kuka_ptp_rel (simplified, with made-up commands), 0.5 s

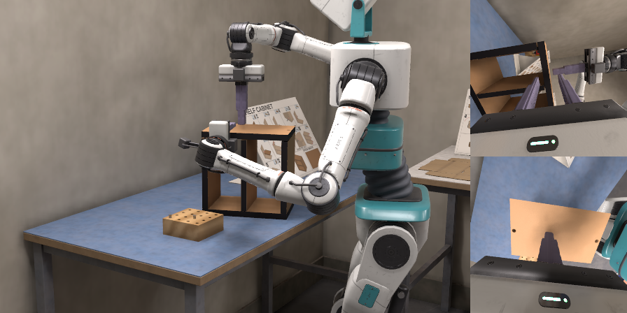R joints 107 15 -90 93 107 -93 -11, 415 -11 277, -1 0 -100, -100 0 1, 0. L joints 14 35 -9 100 124 -76 -163, 422 101 251, 2 -100 0, 0 0 100, 50. Torso joints 379. Base. Camera -29 2007 605, 22 -95 -21, -97 -22 0

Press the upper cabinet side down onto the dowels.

R: PTP_REL {A1 -1.73, A2 -4.97, A3 -2.51, A4 -18.13, A5 -2.09, A6 -0.63, A7 -13.47}
R: GRIP(1.1)
L: PTP_REL {A1 -0.09, A2 -0.03, A3 0.00, A4 -0.05, A5 -0.02, A6 -0.03, A7 -0.14}
SET_torso({t1 1.0})
